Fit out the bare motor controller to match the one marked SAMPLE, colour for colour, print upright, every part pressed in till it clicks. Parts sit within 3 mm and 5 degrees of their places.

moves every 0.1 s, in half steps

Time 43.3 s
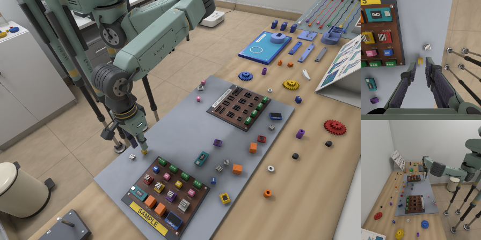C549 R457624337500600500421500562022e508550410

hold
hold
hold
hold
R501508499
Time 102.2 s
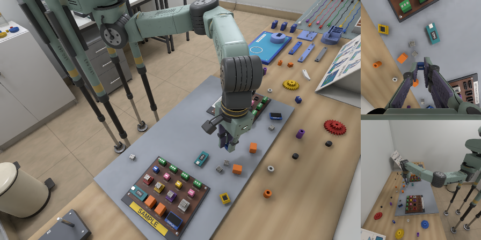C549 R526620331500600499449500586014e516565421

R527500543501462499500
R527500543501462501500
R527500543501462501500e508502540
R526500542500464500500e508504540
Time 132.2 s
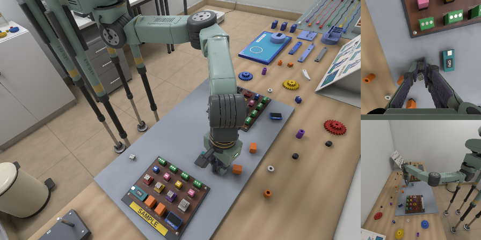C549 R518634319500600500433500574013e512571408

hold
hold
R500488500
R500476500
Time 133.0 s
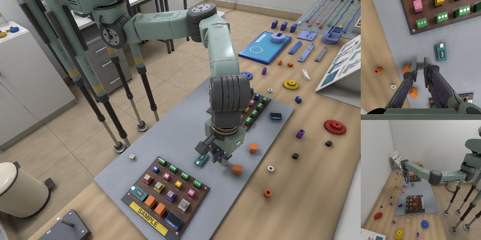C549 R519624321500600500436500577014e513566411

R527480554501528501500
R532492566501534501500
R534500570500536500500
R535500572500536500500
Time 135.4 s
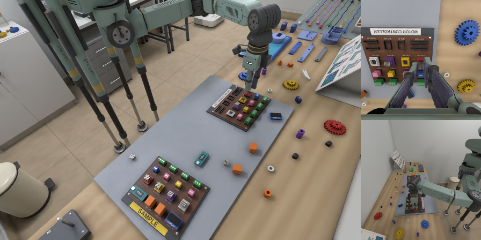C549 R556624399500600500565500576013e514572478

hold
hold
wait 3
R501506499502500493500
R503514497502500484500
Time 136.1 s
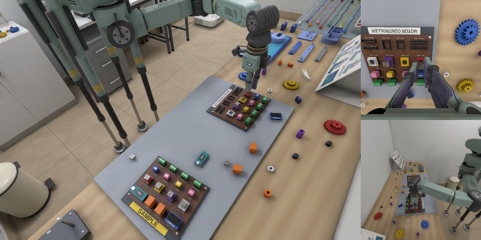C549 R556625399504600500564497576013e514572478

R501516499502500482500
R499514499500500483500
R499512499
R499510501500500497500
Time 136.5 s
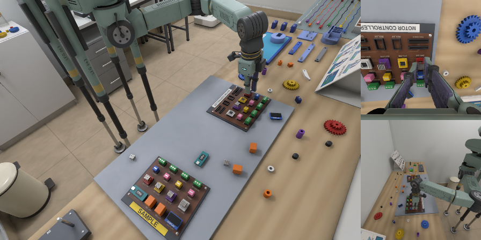C549 R556628399513599501564491576013e513572481

R497506500
R497502500
R496502498
R494502500
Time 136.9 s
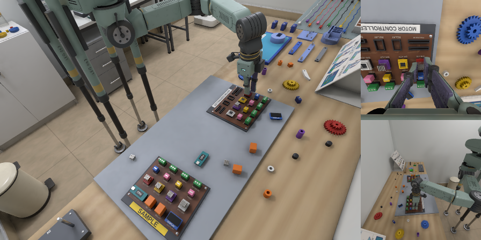C549 R556629399514599501564490576013e513572481

R496502498500500508500
R499504499498500516500
R503508500498500518500
R503512500498500518500
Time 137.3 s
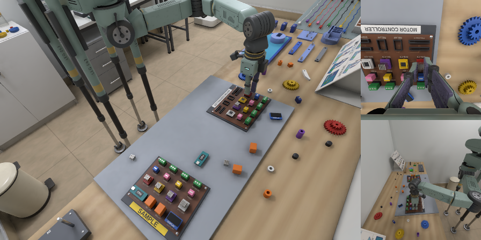C549 R556629399505600500564497577013e513573479

R503518500500500511500
R500524500
R500524500
hold
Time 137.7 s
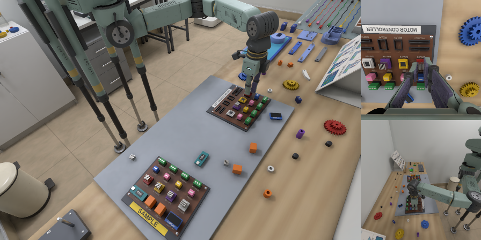C549 R557629399501600500564500577013e514574478

R500512500
R500502500
R500500500
hold
hold
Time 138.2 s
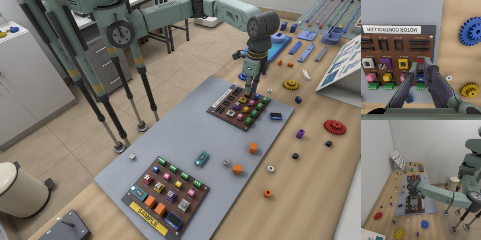C549 R557629399500600500564500577013e514574478

R500500500500502500510
R500500500500500500506
hold
hold
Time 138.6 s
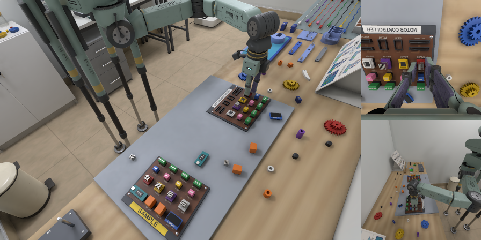C549 R557629399500600500564500577019e514574478

R500494500
R499486499
R495478489500500500507
R488472473500496500500
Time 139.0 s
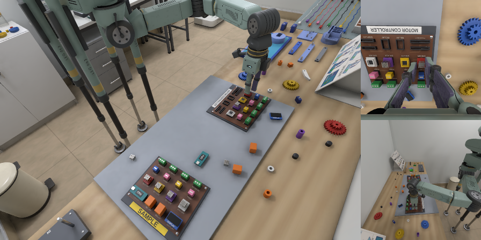C549 R556627399500600500564500577019e514572477

R479476449501492501500
R468486423501490501500
R460496408500486500500
R457500403500484500500
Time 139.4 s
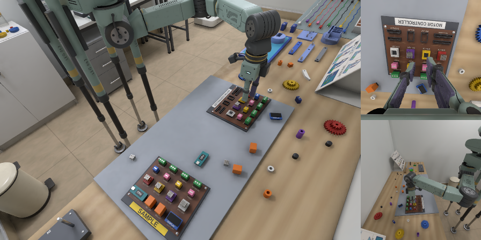C549 R550623382500600500558500582026e517570466

R457500403500486500500
R456500401500486500500
R457500403499486499500
R457500400499484499500
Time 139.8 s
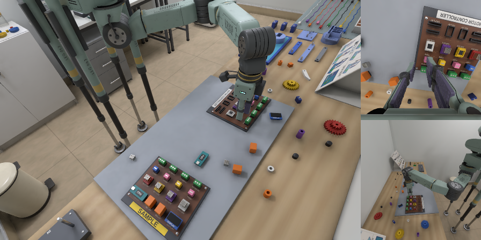C549 R540623360500600501548500588026e520569447

R457500403500484500500
R457500403499486501500
R457500403497486500500
R459502404499486499500
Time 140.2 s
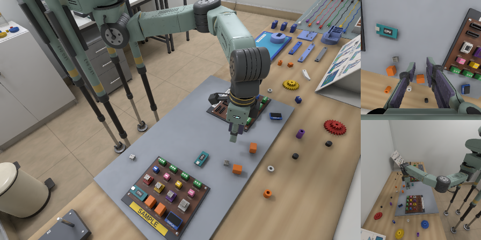C549 R531623339499600500537500593026e518568427

R464506418499488499500
R473514437499492499500
R484518460499494499500
R492518483
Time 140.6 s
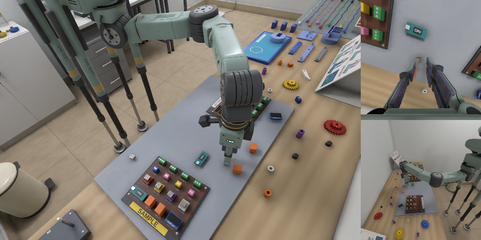C549 R525625324500600501531500595026e514569413

R497512497
R500504500
hold
hold
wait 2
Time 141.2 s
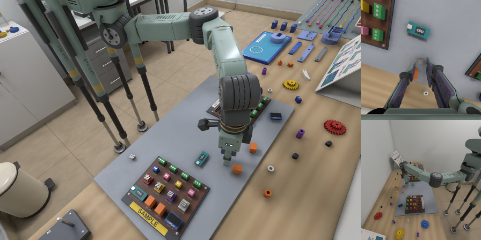C549 R524627324500600500530500595026e514570413

R501514499500502500500
R503526497
R503532497
R501528499
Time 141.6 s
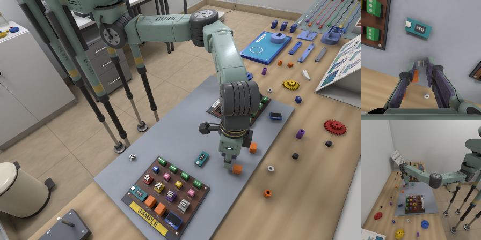C549 R525630323500600500531500595026e514572413

R500518500
R500510500
hold
hold
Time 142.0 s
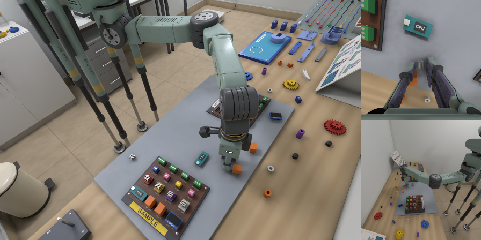C549 R525634323500600500531500595026e514573413

R500500500500502500480
hold
hold
hold
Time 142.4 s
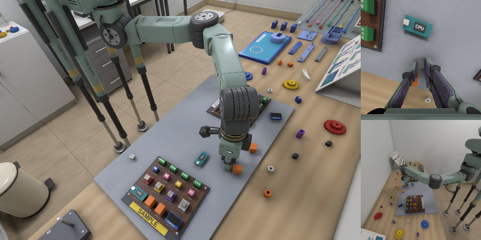C549 R525634323500600500532500595014e514573413

hold
hold
hold
hold
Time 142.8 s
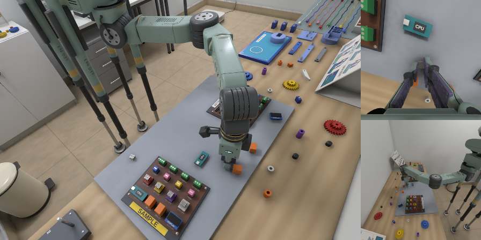C549 R525634323500600500532500595013e514573413

hold
hold
R500488500
R499474501
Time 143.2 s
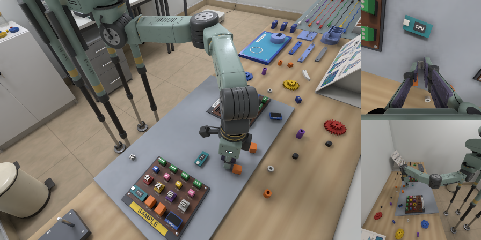C549 R525633323500600500532500595013e514573413

R500460503
R503452511500502500500e503486509
R508456534501506501500e509488533
R513468560501512501500
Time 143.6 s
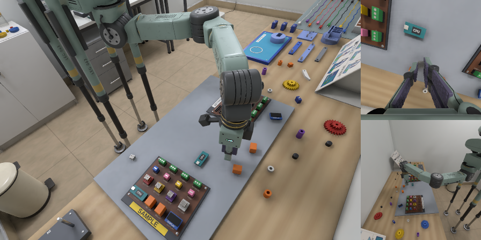C549 R526624327500600500534500594013e515569416

R519482584500518500500
R524492601500522500500
R526500608500524503500
R524502610501524501500
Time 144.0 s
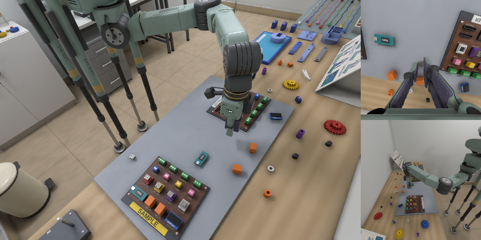C549 R530622348500600499548500587013e519569437

R521500607501524501500
R522500601501522501500
R518506582501518501500
R513512560501514501500
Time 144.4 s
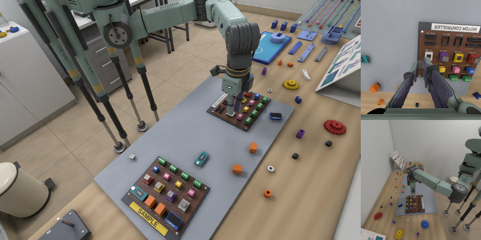C549 R534622367500600499561500580013e519570458

R508514531
R503512511
hold
R500502500
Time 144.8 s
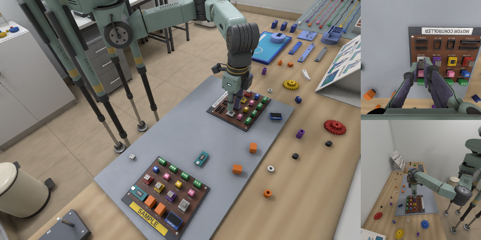C549 R535624373500600500564500577013e518571462

hold
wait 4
R501508499500502492500
R504514499502502484500
R501516499502500482500
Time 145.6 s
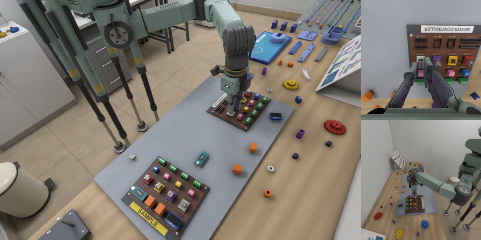C549 R536626373506600501565496576013e518570462

R499512499500500483500
R500510500
R501510501
R497508500
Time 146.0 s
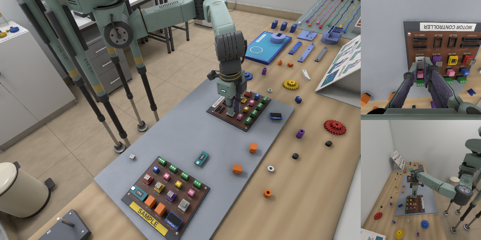C549 R536628373513599501564491576013e518570462

R496502498
R493502498
R494502500
R497504500500500506500
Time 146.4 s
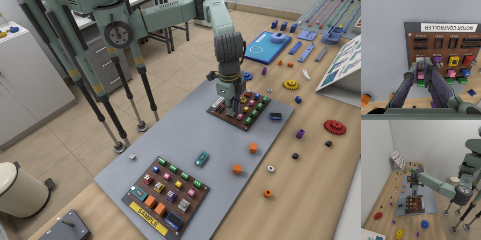C549 R535629373514599501564491576013e518570462

R500504500500500514500
R503508500500500520500
R506512500500500520500
R503518500500500511500
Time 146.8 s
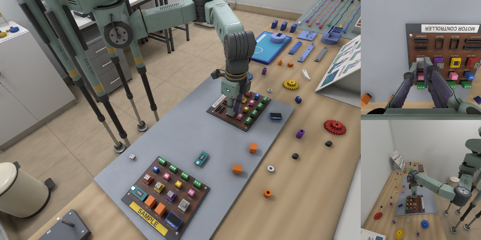C549 R536629373501600500565499576013e519573461

R500524500
R500524500
hold
R500512500
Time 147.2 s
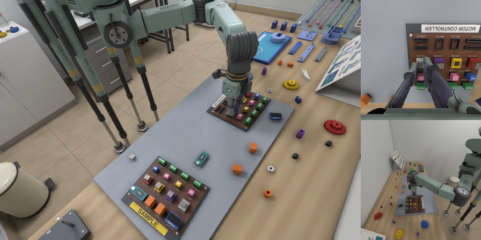C549 R536629373500600500565500576013e519573461

R500502500
R500500500
hold
hold
R500500500500500500510
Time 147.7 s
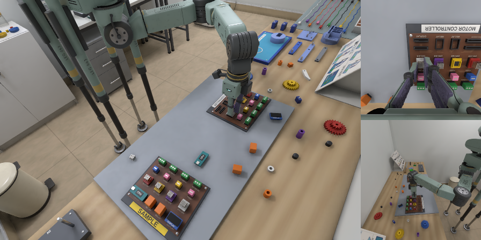C549 R536629373500600500565500576013e519573461

R500500500500500500506
hold
hold
R500494500
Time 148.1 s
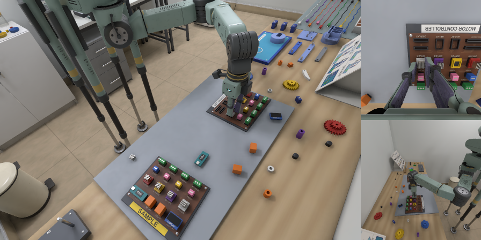C549 R536629373500600500565500576019e519573461

R500484500
R489476494500500500507
R471470487500498500500
R447474476500494500500
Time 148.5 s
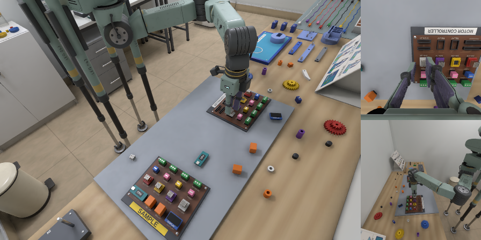C549 R534625372500600500565500576023e519570460

R422488464500492500500
R406496457500492500500
R401498457500492500500
R399500455500490500500
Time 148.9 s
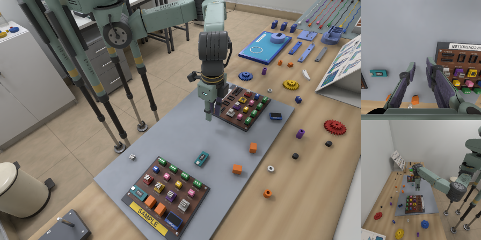C549 R513623363501600500559500580026e519568452

R399500455500490503500
R399500455500492503500
R399500455499492501500
R398500454500490500500
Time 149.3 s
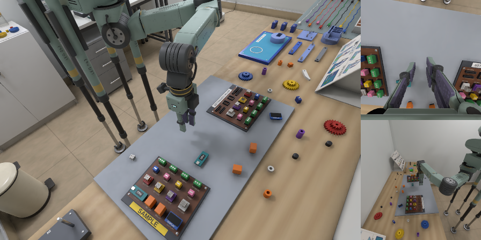C549 R491623353500600500553500585026e519566438

R402500455500490500500e488498418
R398500454499490501500
R399500455499490501500
R399500455500492503500
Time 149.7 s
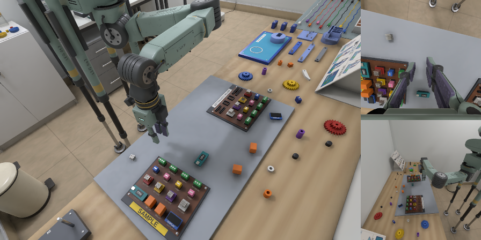C549 R472623344501600500547500588026e515564419

R399502455500492503500
R413508461500492500500
R433514470500494500500
R459518481499496501500
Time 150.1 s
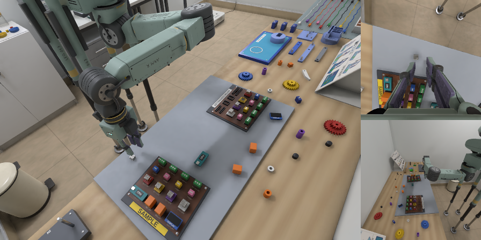C549 R450624334500600501542499591026e508563402

R485518493
R496514498
hold
hold
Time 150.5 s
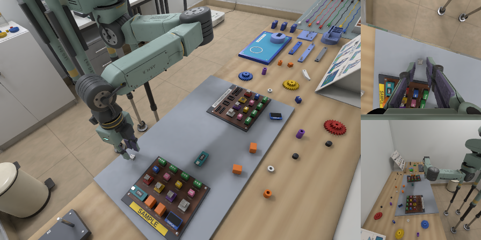C549 R447627333500600500541500591026e507565400

hold
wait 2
R500514497
R500526497500498500500
R500530497
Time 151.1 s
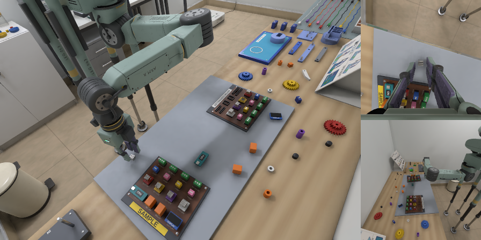C549 R448630332499600500540500592026e507566400

R500526500
R500516500
R500508500
R500504500
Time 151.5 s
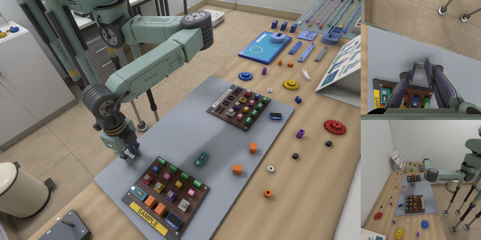C549 R448634332499600500540500592026e507568400

hold
R500500500500500500481
hold
hold
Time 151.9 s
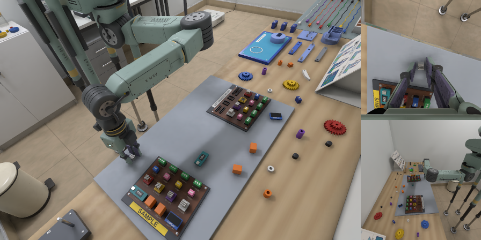C549 R448634332500600500540500592024e507568400

hold
hold
hold
hold
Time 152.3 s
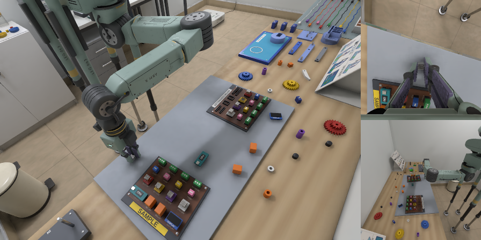C549 R448634332500600500540500592013e507568400

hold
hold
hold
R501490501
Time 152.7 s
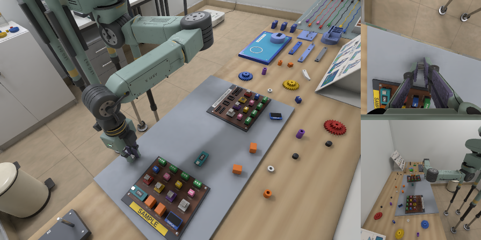C549 R448634332500600500540500592013e507568400

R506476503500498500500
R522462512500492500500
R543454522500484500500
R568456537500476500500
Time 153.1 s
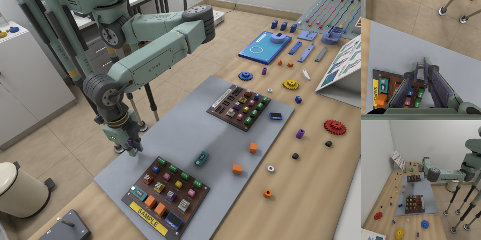C549 R453626335500600500534501594013e510564405

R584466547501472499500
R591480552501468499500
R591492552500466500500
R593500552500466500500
